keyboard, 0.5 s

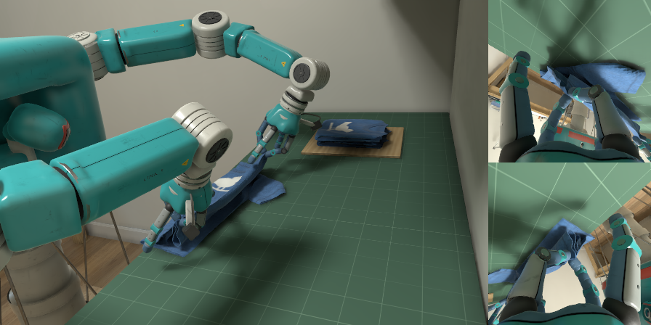R -151 328 583, -34 84 42, -72 -53 46, 0, tips 0 -6 119, 76 0 122, 0 6 119, -84 0 118. L 16 323 864, -52 84 13, 72 52 -45, 0, tips 0 7 120, 76 0 122, 0 -5 118, -75 0 122. Base. Camera 393, -4 37 93, 99 11 0

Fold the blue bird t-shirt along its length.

R> d12 f13 s8 k1 l2 L> d16 f12 s10 k1 l2
